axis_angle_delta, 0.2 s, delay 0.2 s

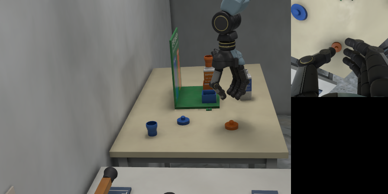R 627 259 926, 0 0 -100, -63 -78 0, 20, tips 0 -23 174, 30 22 177, 0 21 177, -30 22 177. Base. Camera 141 1547 1465, 52 -77 -36, -85 -52 -10

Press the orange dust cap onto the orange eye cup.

position: -2.4 3.5 -5.6; rotation: 0.01 0.02 1.00 12.6; gripper: 2.5; thumb: 0.0 -0.3 0.1; index: 0.0 0.1 0.1; middle: 0.0 0.2 0.0; ring: 0.0 0.1 0.1
base: 0.0 0.0 0.0
